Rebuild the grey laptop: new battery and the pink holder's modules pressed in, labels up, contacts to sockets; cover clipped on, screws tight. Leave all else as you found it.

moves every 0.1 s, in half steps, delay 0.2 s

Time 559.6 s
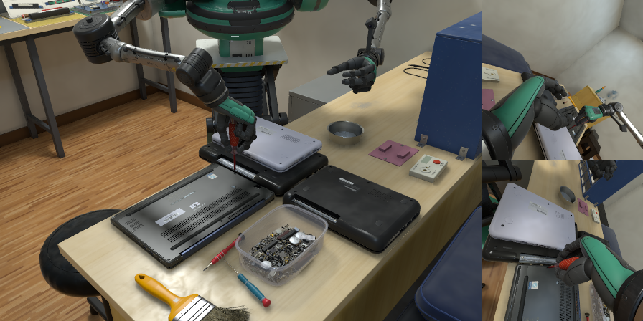C531 R494623468490599493595511529009t515533624i524558625m505556625r490543556l478542551e411569512 L558594509410500456456500590042t515482624i523425626m506425625r490460566l479461560e615562624

R497506500500592500500
R497506500501588498500
R498506499501576498500
R500506500500562500500
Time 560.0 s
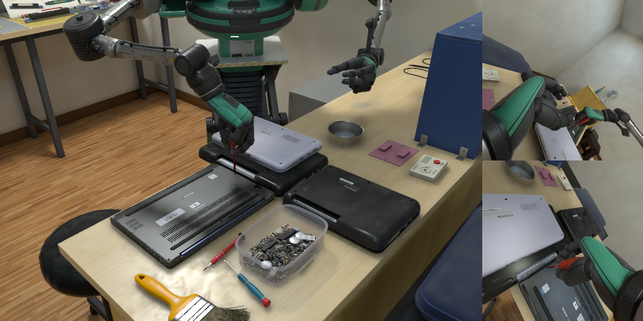C531 R493623468488599500594511469009t514533624i524558625m505556625r490543556l478542551e404569516 L558594509410500456456500590042t515482624i523425626m506425625r490460566l479461560e615562624

R500506500499536502500
R500506500500514500500
hold
hold
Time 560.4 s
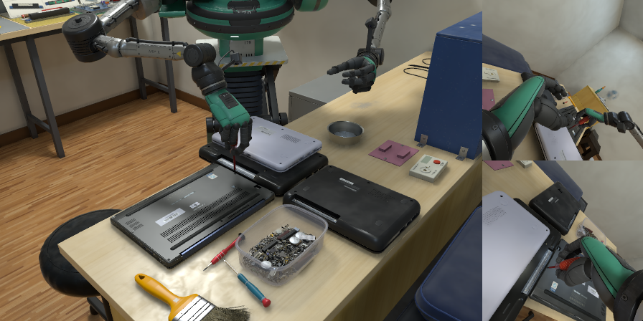C531 R493623468490599505573510432009t513533624i524557625m505557625r490543556l478542551e403570517 L558594509410500456456500590042t515482624i523425626m506425625r490460566l479461560e615562624

R499508502502512501500t507519494i498490497m501495498
R500510503500524500500t507520493i498489496m500494497
R500512503499528502500m500493497
R500512503502526501500t508520493
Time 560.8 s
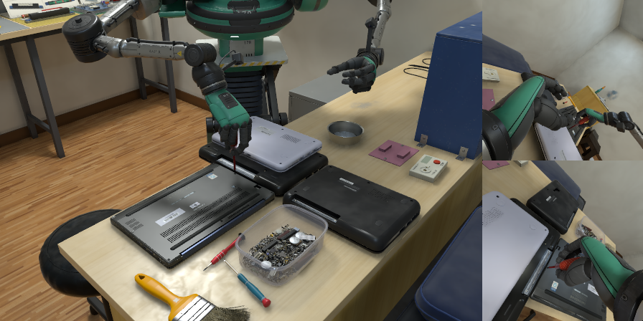C531 R493623467491599506570511429009t513533624i524557625m506557625r490543556l478542551e403570517 L558594509410500456456500590042t515482624i523425626m506425625r490460566l479461560e615562624

R499512502502518501500
Rt509521493
hold
hold
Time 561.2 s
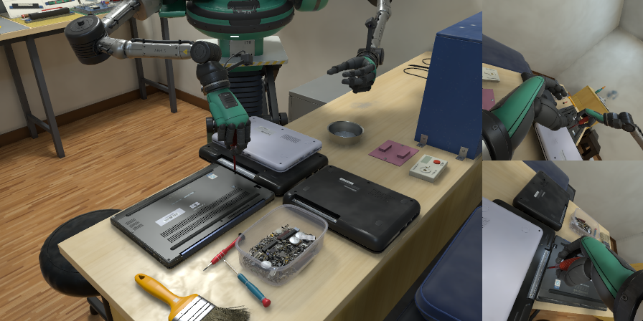C531 R493623468491599507556510418009t512533624i524556625m506557625r490543556l478542551e405572517 L558594509410500456456500590042t515482624i523425626m506425625r490460566l479461560e615562624

R499512502502512501500
R497512503502524501500t510521493
R499514504502530501500
R500514503502530501500
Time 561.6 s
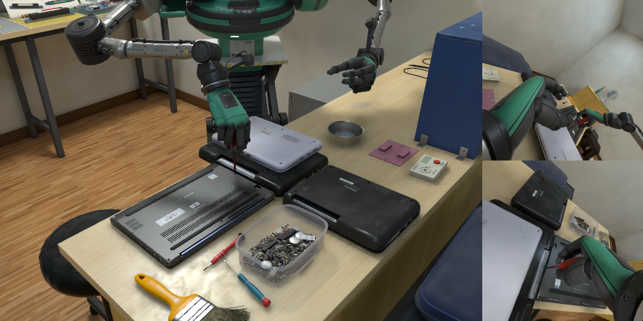C531 R493623468491599507553510416009t512533624i524556625m506557625r490543556l478542551e405572517 L558594509410500456456500590042t515482624i523425626m506425625r490460566l479461560e615562624

R500514503502530501500t511521493
R499514502503526500500
R500514503501516498500
hold
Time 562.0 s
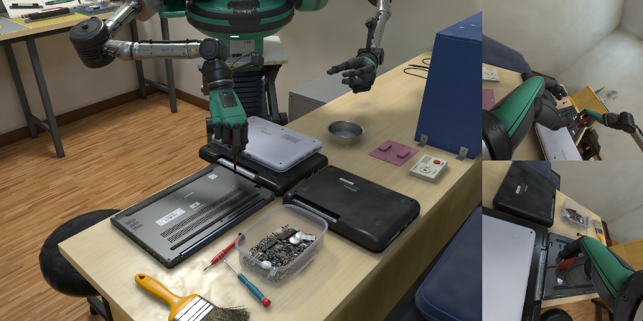C531 R493623468493599508534510407009t515533624i524557625m506556625r490543556l478542551e407574516 L558594509410500456456500590042t515482624i523425626m506425625r490460566l479461560e615562624

R500514503502502501500
hold
hold
R499502502
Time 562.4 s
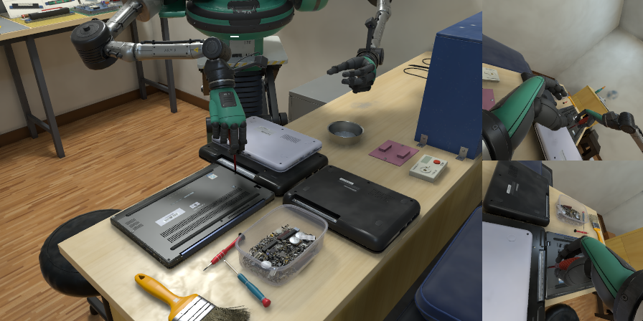C531 R493623468494599509527510404009t516533624i524557625m506555624r490543556l478542551e408574516 L558594509410500456456500590042t515482624i523425626m506425625r490460566l479461560e615562624

R499492502t506519493m500496498
R500486500
R500482500t502512496i497491497m501500500e498486496
R500488503
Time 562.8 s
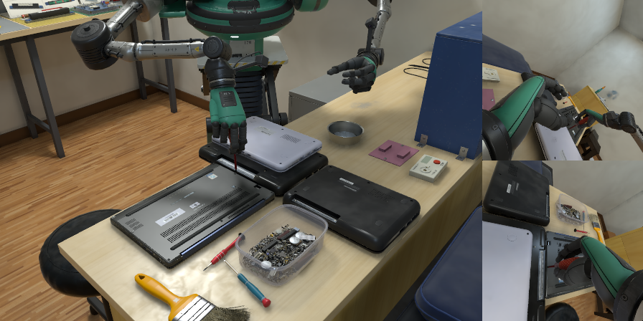C531 R493623468493599510527511404009t518533624i525558625m506555624r490543556l478542551e408574516 L558595508410500456456500590042t515482624i523425626m506425625r490460566l479461560e615562624

hold
R500498500m500499500
hold
Rt500512497
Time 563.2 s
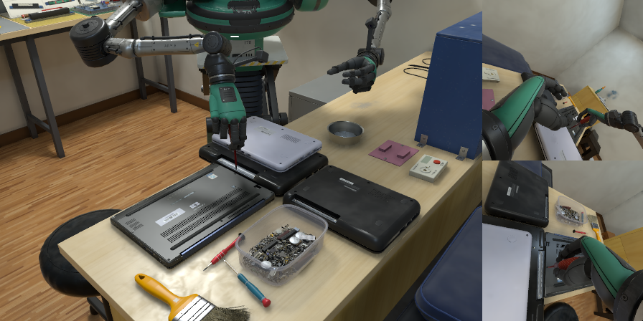C531 R493620468494599509527511404010t519533624i524559626m506556625r490543556l478542551e408572515 L558594509410500456456500590042t515482624i523425626m506425625r490460566l479461560e615562624

R500500500
R501500498500478500500
R503500500500440503500
R504500498500412503500t500514496m500499499
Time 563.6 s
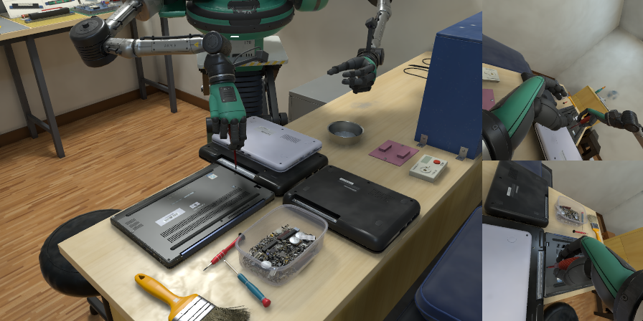C531 R493620468494599510527511404010t518532625i523559626m506555625r490543556l478542551e408572515 L558594508410500456456500590042t515482624i523425626m506425625r490460566l479461560e615562624

R503500497499402502500t500515495m500498499
R501500498499400502500t500516494i498489496m500497498
R502500501499400502500t501517494
R502500501497400500500t501516494
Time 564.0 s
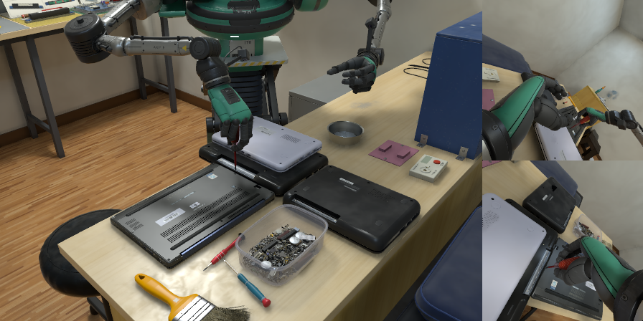C531 R494621468487599504573512433010t517533625i523559626m506556625r490543556l478542551e404570517 L558594508410500456456500590042t515482624i523425626m506425625r490460566l479461560e615562624

R502500501498398499500
R499502502498400499500e533498478
R499502504497400500500
R499500504497422500500
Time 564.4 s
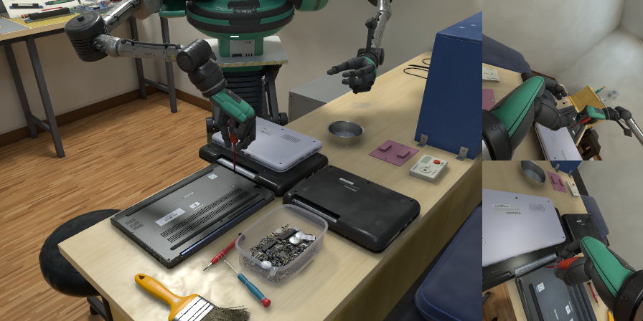C531 R494621467487599493599513498010t517533624i524559625m506556625r490543556l478542551e407569515 L558594508410500456456500590042t515482624i523425626m506425625r490460566l479461560e615562624

R500498503500460500500
R500500500500488500500t500516495
hold
hold
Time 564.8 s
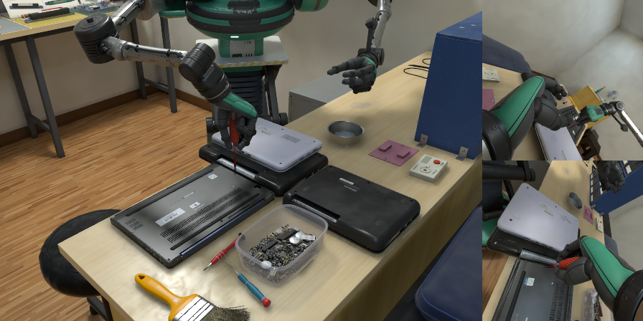C531 R494621468493599486586513549010t517533624i524559625m506556625r490543556l478542551e413569511 L558595508410500456456500590042t515482624i523425626m506425625r490460566l479461560e615562624

R499504502t500519493i498488496m500495498
R499508504t500520492i498488495
R499508504m500494497
hold
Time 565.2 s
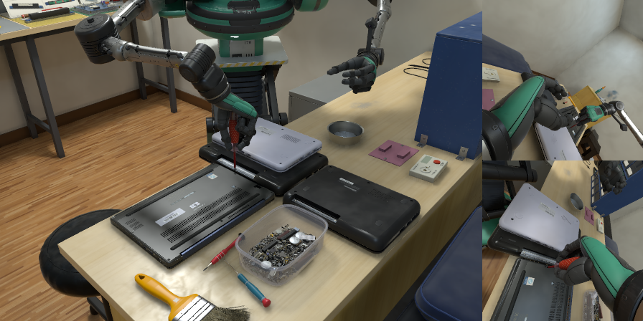C531 R494621468493599486586513550010t516533624i524558625m506556625r490543556l478542551e413569511 L558595508410500456456500590042t515482624i523425626m506425625r490460566l479461560e615562624

R500502500
R500504500
hold
hold
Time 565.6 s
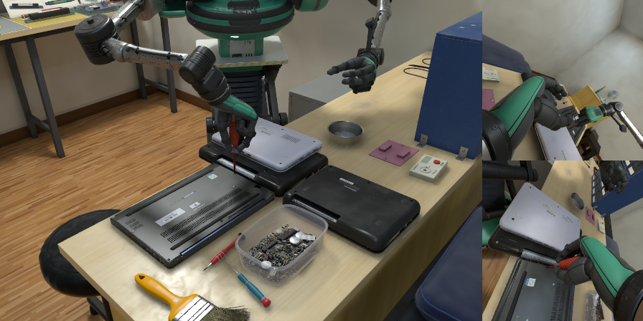C531 R494623468493599486586513550009t516533624i524558625m506556625r490543556l478542551e413570511 L558594508410500456456500590042t515482624i523425626m506425625r490460566l479461560e615562624

R500504500500506500500
R500506500500514500500
R497508500500516500500
R497510500500516500500
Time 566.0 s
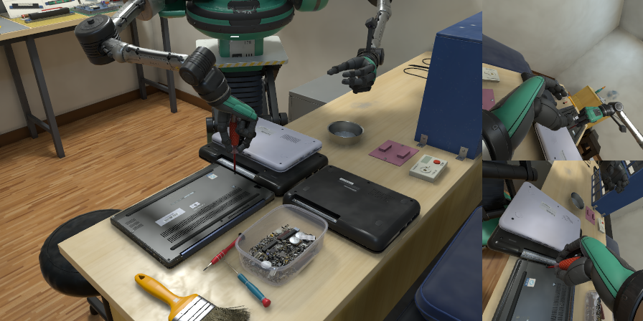C531 R494623468493599486587513548009t516533624i524558625m506556625r490543556l478542551e413570511 L558594509410500456456500590042t515482624i523425626m506425625r490460566l479461560e615562624

R499512502502516501500
R500514500502516501500
hold
hold
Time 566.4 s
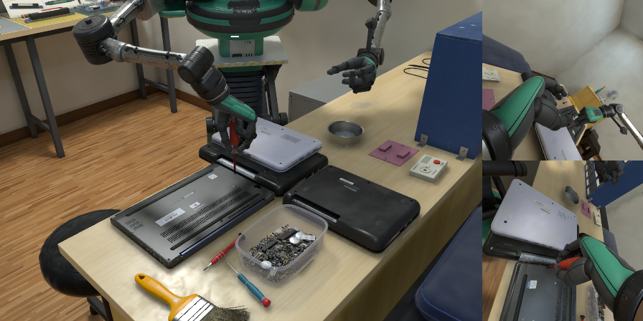C531 R494623468492599487592513538009t515532624i524557625m506556624r490543556l478542551e411570512 L558594509410500456456500590042t515482624i523425626m506425625r490460566l479461560e615562624

Rt502521493i498490497
hold
R497514500502502501500
R496514499502512501500
R496514499500520500500
R497512500500524500500e484498507
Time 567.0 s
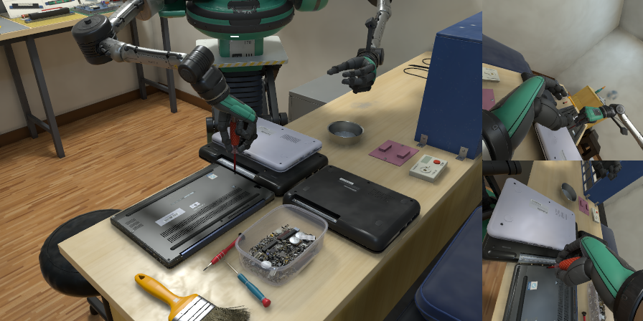C531 R494623468491599487593513534009t515532624i524557625m506556624r490543556l478542551e411570513 L558594509410500456456500590042t515482624i523425626m506425625r490460566l479461560e615562624

R497512500502526501500e487496507
R497512500502526501500e489500507
R497512500503524500500e489502507
R497512500503516500500t504521493
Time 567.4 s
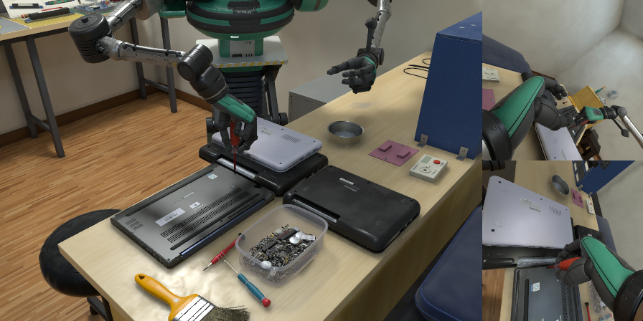C531 R494623468489599488597513518009t515532624i524557625m506556624r490543556l478542551e408569514 L558594509410500456456500590042t515482624i523425626m506425625r490460566l479461560e615562624

hold
hold
hold
R496512502502512501500t506521492
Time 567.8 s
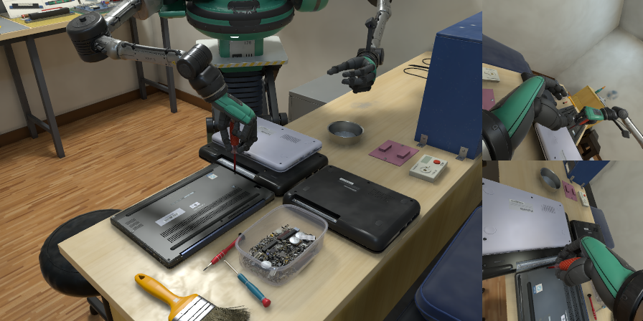C531 R494623468488599490599513507009t514532624i524556625m506556624r490543556l478542551e407569514 L558594509410500456456500590042t515482624i523425626m506425625r490460566l479461560e615562624

R497514500502522501500
R497514500502526501500
R496514502502526501500
R496514502502526501500
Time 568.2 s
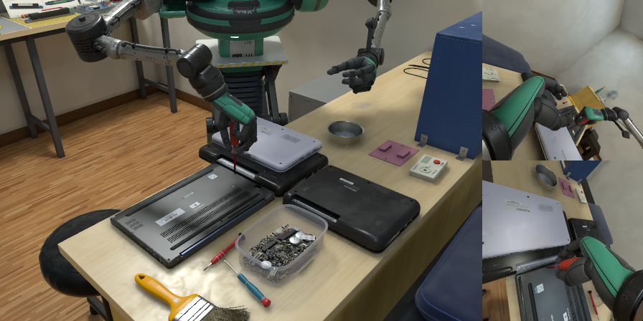C531 R494623468487599491599513500009t514532624i524556625m506556624r490543556l478542551e406569515 L558594509410500456456500590042t515482624i523425626m506425625r490460566l479461560e615562624

R499514502502524501500
R499514502502516501500
Rt508521493m499493497
R496514502
